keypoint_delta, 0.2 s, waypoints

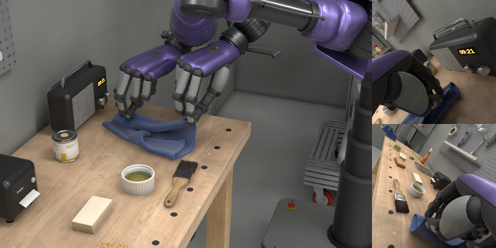R 24 834 1597, -28 93 -24, -72 -37 -59, 0, tips 30 76 214, 42 99 219, 9 92 216, -18 75 98, -39 74 89. L -177 880 1716, -27 94 -22, 73 34 60, 0, tips 29 -75 215, 41 -96 219, 10 -93 217, -18 -75 98, -39 -74 89. Camera 940, 0 48 88, 100 0 0

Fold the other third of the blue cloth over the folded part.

R500500500t502534484i495478491m500487493r500500500l501499500 L494482495503502502503503501t503465484i496520492m499517491r500500500l501500500
